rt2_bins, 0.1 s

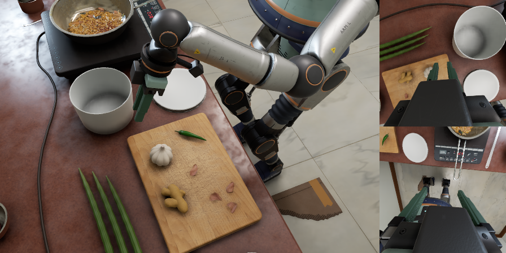R 341 -69 347, 0 0 -100, 0 -100 0, 80. L 616 258 140, 34 -5 -94, -16 -99 -1, 22. Camera 687 719 740, -22 -52 -82, -93 36 2

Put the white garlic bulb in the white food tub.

0 128 128 128 128 128 128 0 124 135 125 128 128 128 149
